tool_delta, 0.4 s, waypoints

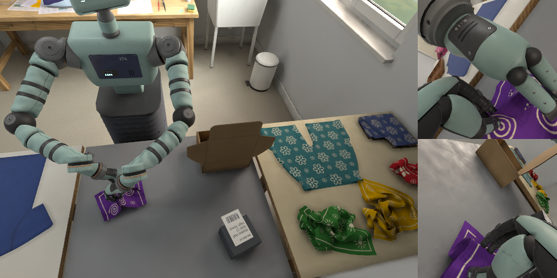R -308 871 396, 2 99 -10, 99 0 16, 31, tips 13 18 105, 18 61 105, 3 61 105. L -302 855 328, 2 99 -10, 99 0 16, 0, tips 13 -34 103, 17 -47 105, 3 -46 104. Base. Camera 1704, 5 80 59, 100 -6 0

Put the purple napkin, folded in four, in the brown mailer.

R498498514500500500501t500499500i500501501m500500500 L500500500500500500499t500494498i500506498m500502499
